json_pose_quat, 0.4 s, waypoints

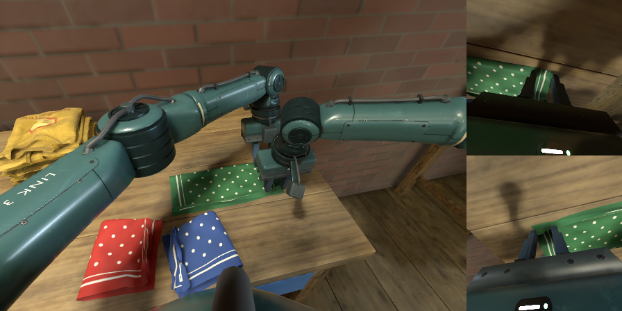R 441 -100 835, 19 4 -98, -21 98 0, 29. L 526 -81 835, -18 -4 -98, 21 -98 0, 30. Base. Head 0 42. Camera 112 0 1226, 74 0 -67, 0 -100 0
{"right": {"position": [0.441, -0.100, 0.835], "rotation": [0.095, -0.107, 0.990, 0.008], "gripper": 0.029}, "left": {"position": [0.526, -0.081, 0.835], "rotation": [0.009, 0.990, 0.105, -0.094], "gripper": 0.030}, "base": [0.000, 0.000, 0.000], "head": [0.001, 0.733]}

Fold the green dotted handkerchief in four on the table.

{"right": {"position": [0.439, -0.096, 0.831], "rotation": [0.091, -0.107, 0.990, 0.005], "gripper": 0.023}, "left": {"position": [0.526, -0.076, 0.831], "rotation": [0.013, 0.990, 0.104, -0.096], "gripper": 0.022}, "head": [0.001, 0.736]}
